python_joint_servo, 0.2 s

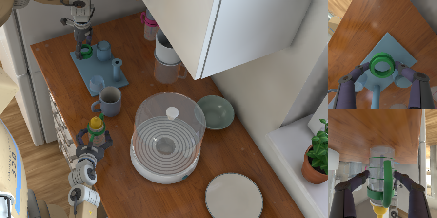R joints 35 15 -78 95 -4 -23 -50, 402 118 63, 43 82 -38, -89 46 0, 52, tips 0 -37 146, 0 32 146. L joints 98 47 -115 64 -73 12 -23, 468 471 82, 1 0 -100, 66 75 1, 53, tips 0 35 146, 0 -34 146. Torso joints 618. Base. Camera 181 -718 1537, 27 48 -83, 93 -37 9
right.servo_j([0.619, 0.268, -1.361, 1.651, -0.061, -0.399, -0.879])
right.gripper.move(0.052)
right.move_thumb(0.000, -0.037, 0.146)
right.move_index(0.000, 0.032, 0.146)
left.servo_j([1.714, 0.819, -2.008, 1.125, -1.277, 0.215, -0.394])
left.gripper.move(0.053)
left.move_thumb(0.000, 0.035, 0.146)
left.move_index(0.000, -0.034, 0.146)
torso.move(0.618)
base.move(0.000, 0.000, 0.000)

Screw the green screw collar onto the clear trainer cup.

right.servo_j([0.618, 0.267, -1.361, 1.647, -0.062, -0.396, -0.878])
right.gripper.move(0.037)
right.move_thumb(0.000, -0.018, 0.142)
right.move_index(0.000, 0.007, 0.140)
left.servo_j([1.844, 0.825, -2.024, 1.331, -1.334, 0.212, 0.010])
left.gripper.move(0.038)
left.move_thumb(0.000, 0.015, 0.141)
left.move_index(0.000, -0.008, 0.138)
